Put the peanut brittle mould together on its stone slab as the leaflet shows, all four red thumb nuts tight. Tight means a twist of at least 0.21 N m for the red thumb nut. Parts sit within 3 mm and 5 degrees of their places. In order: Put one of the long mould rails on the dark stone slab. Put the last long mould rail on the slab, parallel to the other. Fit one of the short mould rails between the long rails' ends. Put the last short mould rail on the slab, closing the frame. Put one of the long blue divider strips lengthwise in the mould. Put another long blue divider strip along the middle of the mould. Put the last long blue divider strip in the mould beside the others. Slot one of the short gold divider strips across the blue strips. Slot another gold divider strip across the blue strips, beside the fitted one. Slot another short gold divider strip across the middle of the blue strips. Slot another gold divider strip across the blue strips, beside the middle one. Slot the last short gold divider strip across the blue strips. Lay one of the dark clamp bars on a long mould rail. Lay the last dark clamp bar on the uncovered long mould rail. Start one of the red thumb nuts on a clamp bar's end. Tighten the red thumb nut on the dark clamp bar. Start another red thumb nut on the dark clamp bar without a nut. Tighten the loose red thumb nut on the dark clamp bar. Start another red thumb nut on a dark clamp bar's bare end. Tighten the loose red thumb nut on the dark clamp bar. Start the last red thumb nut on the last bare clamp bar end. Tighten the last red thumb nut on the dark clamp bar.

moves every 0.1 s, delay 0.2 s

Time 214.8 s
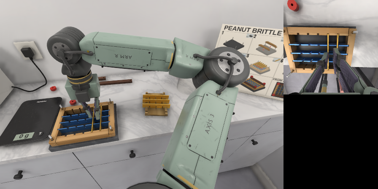C543 R459593328499600500597501524013e548547316 E509543

R544500515500469500500e531515481
R543500515500467499500e530502474
R543500515501467499500e526498473
R543500515501466499500e525498472
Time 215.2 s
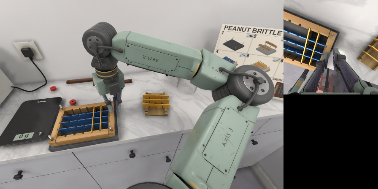C543 R478593334499600499578501562013e562553307 E509543

R543500516500466499500e524496471
R542500515500466499500e519496473
R543500515501467500500e517496473
R543500515501471500500e516503477
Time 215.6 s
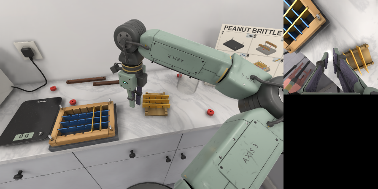C543 R496593341500600499539501592013e572552296 E509543

R542501515501476500500e513503480
R531506512500485499500e509497483
R520510507e505496488
R508507503
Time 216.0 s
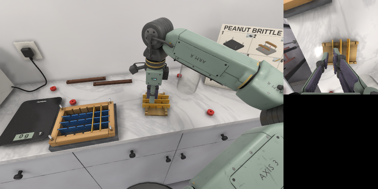C543 R513594346499600500506500600013e578553286 E509543

R502503501
hold
hold
R499506500
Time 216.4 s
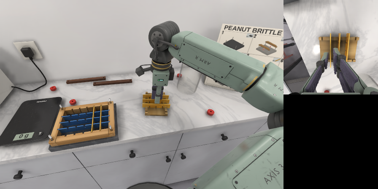C543 R515596347500600500505500600013e578552285 E509543

R499513500
R500515500500499500500
R500513499
R500507500
